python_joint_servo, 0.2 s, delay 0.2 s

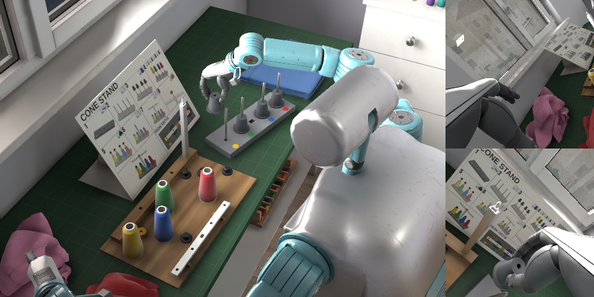R joints 91 49 -73 85 63 -67 32, 655 -291 937, 1 0 -100, 100 9 1, 25, tips 14 26 124, 23 66 125, 6 67 125. L joints 24 52 28 105 76 -80 -18, 515 460 996, 34 -14 -93, -88 31 -36, 96, tips 15 12 123, 21 -106 124, 4 -106 125. Torso joints 226. Base. Camera -173 812 2034, 43 -59 -69, -81 -59 0
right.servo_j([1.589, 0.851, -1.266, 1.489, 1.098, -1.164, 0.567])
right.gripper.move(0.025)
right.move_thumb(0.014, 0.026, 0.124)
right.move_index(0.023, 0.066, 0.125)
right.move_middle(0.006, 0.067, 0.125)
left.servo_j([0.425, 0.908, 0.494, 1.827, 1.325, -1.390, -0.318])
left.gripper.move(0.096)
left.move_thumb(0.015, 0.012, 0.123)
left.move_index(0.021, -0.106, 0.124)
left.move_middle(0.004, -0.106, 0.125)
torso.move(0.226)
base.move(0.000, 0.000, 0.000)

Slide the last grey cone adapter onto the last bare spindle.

right.servo_j([1.556, 0.944, -1.244, 1.549, 1.135, -1.140, 0.539])
right.gripper.move(0.011)
right.move_thumb(0.015, 0.043, 0.120)
right.move_index(0.022, 0.058, 0.123)
right.move_middle(0.006, 0.059, 0.123)
